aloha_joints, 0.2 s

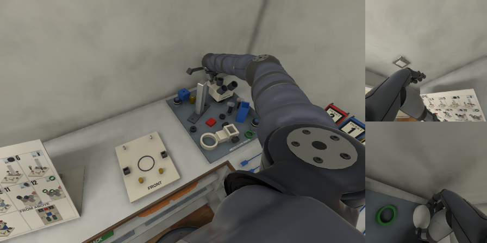R joints 74 54 -103 41 60 -45 43, 591 -676 62, -21 -27 -94, 79 -62 0, 34, tips 15 13 124, 15 80 125, 7 45 62, -10 43 56, -22 42 50. L joints 103 47 -70 104 75 -96 54, 551 200 443, 0 0 -100, -100 0 0, 96, tips 15 12 123, 21 -106 124, 4 -106 125, -13 -107 122, -28 -104 102. Torso joints 738. Base. Head -40 50. Camera 109 -50 644, 49 -41 -77, -64 -76 0
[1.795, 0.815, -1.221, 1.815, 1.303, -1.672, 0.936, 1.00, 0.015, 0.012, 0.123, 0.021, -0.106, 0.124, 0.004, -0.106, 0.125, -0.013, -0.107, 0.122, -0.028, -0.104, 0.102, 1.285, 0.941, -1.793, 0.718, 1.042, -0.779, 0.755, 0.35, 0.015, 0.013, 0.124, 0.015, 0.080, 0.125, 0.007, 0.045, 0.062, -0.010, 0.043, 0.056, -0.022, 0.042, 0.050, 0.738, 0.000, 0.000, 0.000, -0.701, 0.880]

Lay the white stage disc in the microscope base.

[1.795, 0.817, -1.220, 1.817, 1.303, -1.672, 0.937, 1.00, 0.015, 0.012, 0.123, 0.021, -0.106, 0.124, 0.004, -0.106, 0.125, -0.013, -0.107, 0.122, -0.028, -0.104, 0.102, 1.374, 1.017, -1.779, 0.860, 0.999, -0.881, 0.763, 0.20, 0.017, 0.031, 0.122, 0.017, 0.061, 0.122, 0.007, 0.045, 0.062, -0.010, 0.044, 0.056, -0.022, 0.042, 0.050, 0.738, 0.000, 0.000, 0.000, -0.700, 0.877]
